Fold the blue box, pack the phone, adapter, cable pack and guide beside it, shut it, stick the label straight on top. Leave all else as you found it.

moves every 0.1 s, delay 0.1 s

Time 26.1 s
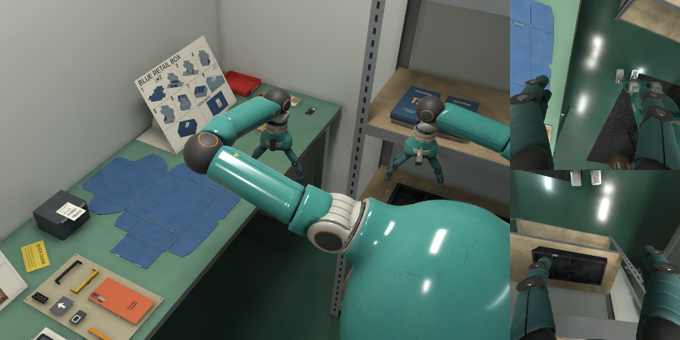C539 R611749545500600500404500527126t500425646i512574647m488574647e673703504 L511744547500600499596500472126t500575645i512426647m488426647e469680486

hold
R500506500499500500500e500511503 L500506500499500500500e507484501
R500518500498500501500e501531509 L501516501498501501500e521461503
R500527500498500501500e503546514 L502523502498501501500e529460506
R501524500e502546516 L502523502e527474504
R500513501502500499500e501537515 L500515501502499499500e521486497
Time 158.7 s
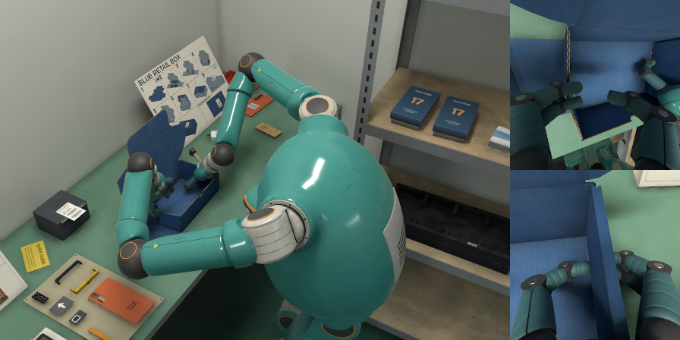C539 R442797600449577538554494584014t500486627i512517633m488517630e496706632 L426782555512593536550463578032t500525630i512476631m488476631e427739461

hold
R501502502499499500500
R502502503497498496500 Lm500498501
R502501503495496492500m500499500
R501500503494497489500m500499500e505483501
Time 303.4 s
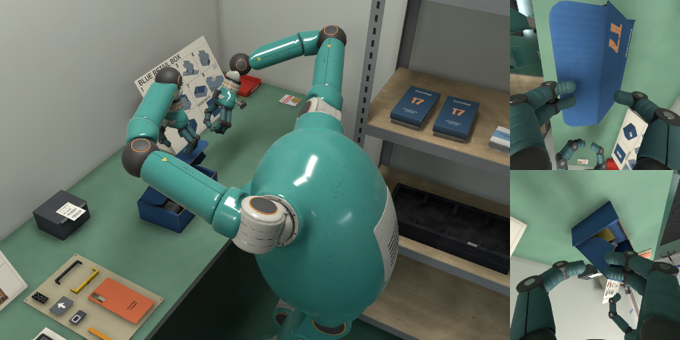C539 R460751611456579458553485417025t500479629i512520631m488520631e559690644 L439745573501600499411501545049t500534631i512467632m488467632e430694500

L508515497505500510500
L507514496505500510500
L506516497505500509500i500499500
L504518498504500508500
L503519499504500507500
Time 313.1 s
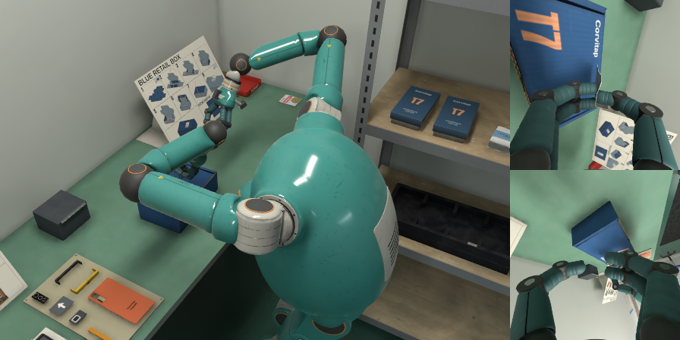C539 R460751611456579458553485417025t500479629i512520631m488520631e559689644 L436764575445578528430438536000t500509629i512496630m488496630e426711497

L501519496
L504521496
L507519496501500501500
L509518496501500502500
L509516496t500494497i500506497m500505497
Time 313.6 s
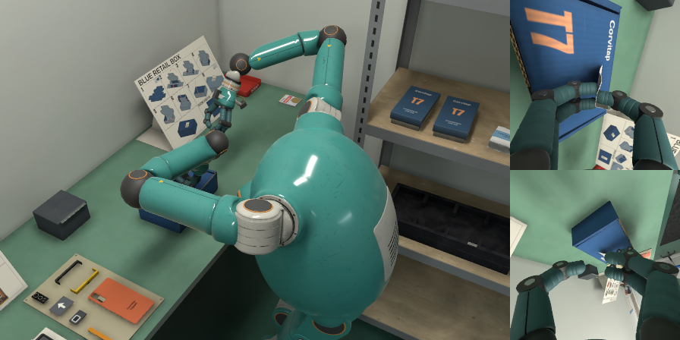C539 R460751611456579458553485417025t500479629i512520631m488520631e559689644 L437773573444578529430438535000t500509629i512496630m488496630e426716497

L504509498498500496500t500498499i500502499m500502499
L499502500495500490500t500501500i500499500m500499500
L495499502493500487500t500502500i500498500m500498500
L495501502492500485500t500504500i500496500m500496500
L496501502491500484500t500505500i500495500m500495500
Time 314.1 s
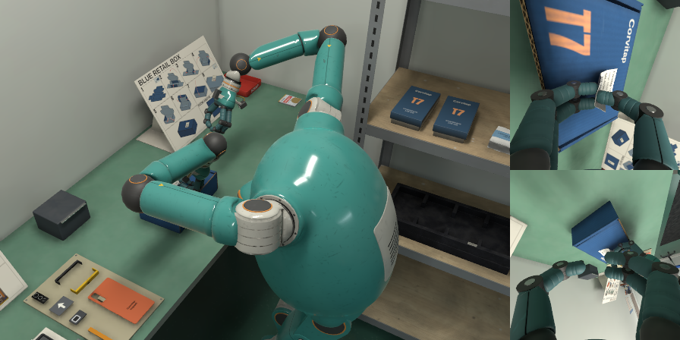C539 R460751611456579458553485417025t500479629i512520631m488520631e559689644 L439777572453585524424448539000t500510629i512496631m488495630e426719496

L496501502491500483500t500512500i500484499m500486500
L496502502492500483500t500513500i500481499m500483500
L496503502492500484500i500478499
L496503502492500485500i500482499
L497503502493500486500t500502501i500487499m500497501
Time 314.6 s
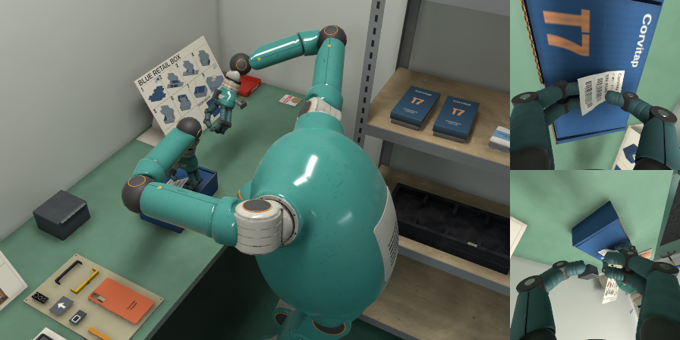C539 R460751611456579458553485417025t500479629i512520631m488520631e559689644 L437779573482598509413480544027t500523629i512478630m488479630e427720496

L498503501494500488500
L498503501495500490500i500496500
L499502500497500494500i500500501
Li500503502
Li500505502
